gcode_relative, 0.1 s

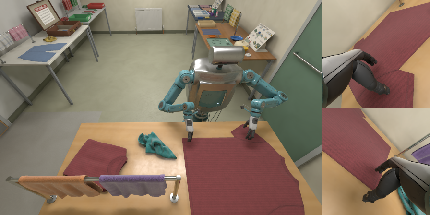R 438 -226 853, 0 0 -100, 100 0 0, 84, tips 15 -2 124, 21 95 127, 4 99 125. L 440 197 877, -1 -6 -100, -98 17 0, 84, tips 16 2 125, 21 -96 126, 4 -99 125. Base. Camera 1061 -435 1793, -70 0 -72, 1 100 -1

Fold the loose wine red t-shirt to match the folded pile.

T1 G91 G1 X3.1 Y-2.1 Z-1.3 A0.0 B0.0 C0.0 S77.8
T1 M100 (thumb) 0.0 3.4 -0.2
T1 M100 (index) 0.0 -4.1 0.0
T1 M100 (middle) 0.0 -1.3 0.0
T2 G91 G1 X-6.1 Y3.4 Z-3.9 A-0.6 B0.4 C-2.0 S78.0
T2 M100 (thumb) 0.1 -3.1 0.0
T2 M100 (index) 0.0 1.5 0.3
T2 M100 (middle) 0.0 1.3 0.0
